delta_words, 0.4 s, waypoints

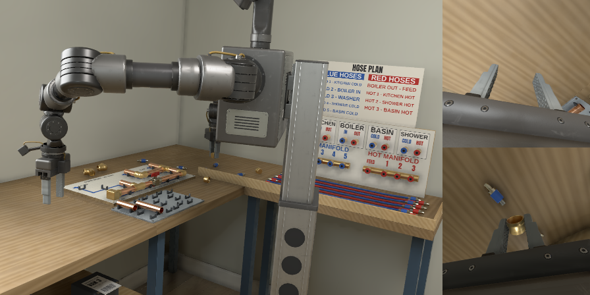R 0 484 2135, 0 100 0, 62 0 -78, 27. L -459 450 1294, 0 100 0, 19 0 98, 60. Base. Camera 542, 1 20 98, 100 -7 0

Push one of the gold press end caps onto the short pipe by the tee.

R left 118 near 38 cw 26 close 27 L right 0 tipaway 0
